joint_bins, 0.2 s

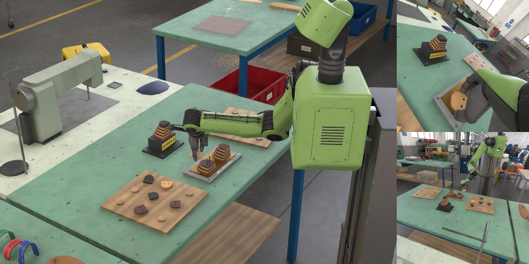R joints 10 37 81 -95 91, 422 -519 113, -2 2 -100, -17 -99 -2, 39, tips 15 18 124, 23 73 125, 5 73 125, -10 43 56. Torso joints 892. Base. Camera 292 1370 1283, 6 -87 -49, -100 -6 -1

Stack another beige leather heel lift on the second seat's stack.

131 131 106 123 161 66 128 128 128 128 128 128 128 128 128 128 128 128 128 128 128 128
